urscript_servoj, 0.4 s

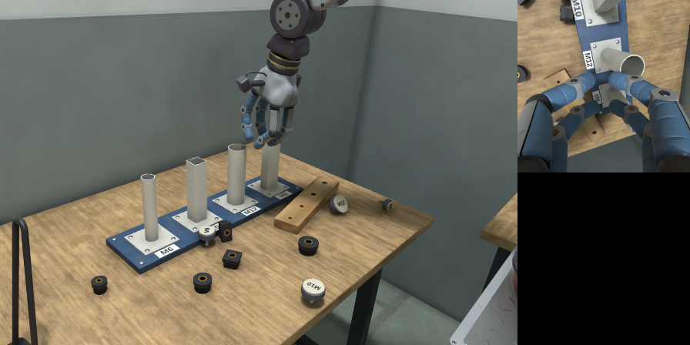R joints -10 22 110 -2 33 20, 860 97 949, 25 3 -97, 96 -15 24, 13, tips 18 -16 146, 18 13 146, -18 13 146, -18 -13 146. Torso joints 357. Base. Camera 318 695 1261, 60 -67 -44, -72 -69 6
servoj([-0.1798, 0.3911, 1.9131, -0.0347, 0.5847, 0.3501])
rq_move(228)
set_thumb([0.018, -0.016, 0.146])
set_index([0.018, 0.013, 0.146])
set_middle([-0.018, 0.013, 0.146])
set_ring([-0.018, -0.013, 0.146])
set_torso([0.357])
set_base([0.000, 0.000, 0.0000])

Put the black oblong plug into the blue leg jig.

servoj([-0.3240, 0.5546, 1.8499, -0.1000, 0.6311, 0.7415])
rq_move(185)
set_thumb([0.018, -0.025, 0.146])
set_index([0.018, 0.025, 0.147])
set_middle([-0.018, 0.025, 0.147])
set_ring([-0.018, -0.026, 0.147])
